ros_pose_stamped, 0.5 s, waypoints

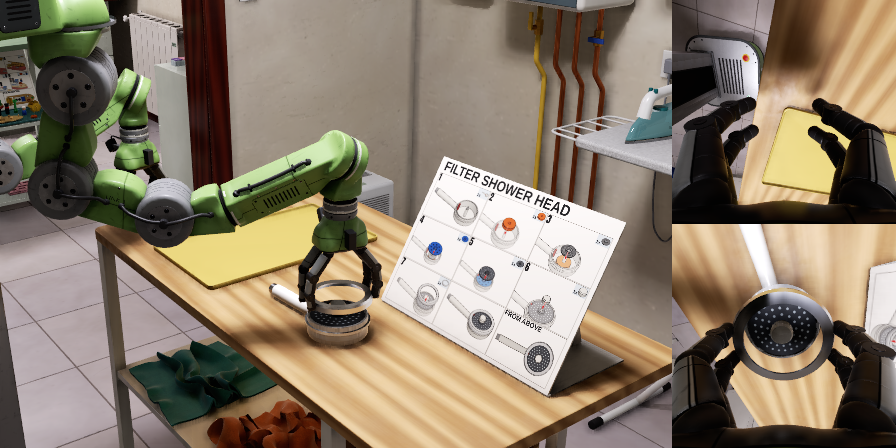R 389 -476 79, -1 0 -100, 92 -40 -1, 106, tips 19 -62 147, 18 60 147, -18 60 147, -18 -62 147. L 384 100 98, 0 0 -100, 100 6 0, 62, tips 19 39 147, 18 -39 146, -18 -39 147, -18 39 147. Base. Camera -688 -1456 806, 68 63 -38, 68 -74 0
right_pose: {position: {x: 0.3890, y: -0.4763, z: 0.0792}, orientation: {x: -0.836, y: -0.548, z: 0.004, w: 0.002}}
right_gripper: {position: 0.1062}
right_thumb: {thumb_x: 0.0190, thumb_y: -0.0621, thumb_z: 0.1472}
right_index: {index_x: 0.0184, index_y: 0.0600, index_z: 0.1465}
right_middle: {middle_x: -0.0184, middle_y: 0.0599, middle_z: 0.1470}
right_ring: {ring_x: -0.0184, ring_y: -0.0616, ring_z: 0.1469}
left_pose: {position: {x: 0.3837, y: 0.1000, z: 0.0978}, orientation: {x: 0.687, y: 0.727, z: 0.000, w: 0.001}}
left_gripper: {position: 0.0617}
left_thumb: {thumb_x: 0.0188, thumb_y: 0.0388, thumb_z: 0.1467}
left_index: {index_x: 0.0184, index_y: -0.0389, index_z: 0.1464}
left_middle: {middle_x: -0.0184, middle_y: -0.0392, middle_z: 0.1466}
left_ring: {ring_x: -0.0184, ring_y: 0.0385, ring_z: 0.1465}
base: {forward: 0.0000, left: 0.0000, turn_left: 0.000}

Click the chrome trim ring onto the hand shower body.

right_pose: {position: {x: 0.3889, y: -0.4730, z: 0.0668}, orientation: {x: -0.837, y: -0.548, z: 0.003, w: 0.002}}
right_gripper: {position: 0.0916}
right_thumb: {thumb_x: 0.0183, thumb_y: -0.0300, thumb_z: 0.1472}
right_index: {index_x: 0.0204, index_y: 0.0095, index_z: 0.1415}
right_middle: {middle_x: -0.0164, middle_y: 0.0099, middle_z: 0.1420}
right_ring: {ring_x: -0.0164, ring_y: -0.0136, ring_z: 0.1439}
left_gripper: {position: 0.0622}
left_thumb: {thumb_x: 0.0187, thumb_y: 0.0390, thumb_z: 0.1467}
left_index: {index_x: 0.0184, index_y: -0.0398, index_z: 0.1470}
left_middle: {middle_x: -0.0184, middle_y: -0.0392, middle_z: 0.1471}
left_ring: {ring_x: -0.0184, ring_y: 0.0388, ring_z: 0.1466}
base: {forward: -0.0001, left: -0.0001, turn_left: 0.000}
